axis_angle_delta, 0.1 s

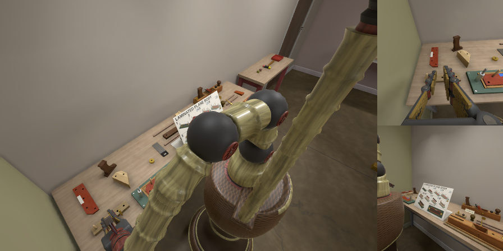R 439 465 159, 80 -18 -57, -22 -98 -1, 19. Base. Camera 50 516 914, 36 -63 -69, -86 -51 2

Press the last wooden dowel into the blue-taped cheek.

position: 0.3 4.4 -2.8; rotation: 0.41 -0.59 0.70 0.8
base: 0.0 0.0 0.0
